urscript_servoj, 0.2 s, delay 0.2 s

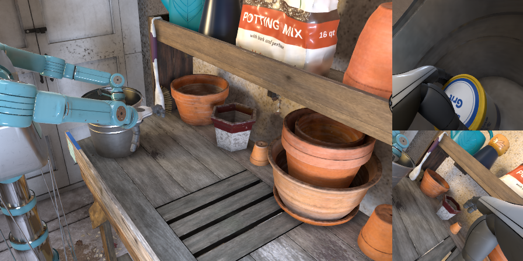R joints 10 107 -32 124 -98 6 -170, 409 -357 342, 30 15 -94, 84 42 34, 96, tips 15 -33 110, 21 126 110, 4 126 112. L joints 60 16 -73 40 101 -76 -102, 483 138 102, 2 4 -100, 41 91 4, 96, tips 14 17 121, 21 -113 119, 4 -108 125. Torso joints 561. Camera -5 -1281 915, 47 73 -49, 84 -55 -1
servoj([0.1746, 1.8591, -0.5573, 2.1665, -1.7062, 0.1068, -2.9633]) # right
rq_move(0) # right
set_thumb([0.015, -0.033, 0.110]) # right
set_index([0.021, 0.126, 0.110]) # right
set_middle([0.004, 0.126, 0.112]) # right
servoj([1.0477, 0.2811, -1.2816, 0.6908, 1.7652, -1.3227, -1.7736]) # left
rq_move(0) # left
set_thumb([0.014, 0.017, 0.121]) # left
set_index([0.021, -0.113, 0.119]) # left
set_middle([0.004, -0.108, 0.125]) # left
set_torso([0.561])

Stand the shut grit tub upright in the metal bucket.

servoj([0.1745, 1.8614, -0.5579, 2.1671, -1.7038, 0.1047, -2.9646]) # right
set_thumb([0.015, -0.033, 0.109]) # right
set_index([0.021, 0.125, 0.111]) # right
servoj([1.0465, 0.2898, -1.2858, 0.7134, 1.7582, -1.3204, -1.7571]) # left
set_thumb([0.014, 0.020, 0.118]) # left
set_index([0.021, -0.117, 0.117]) # left
set_middle([0.004, -0.111, 0.123]) # left
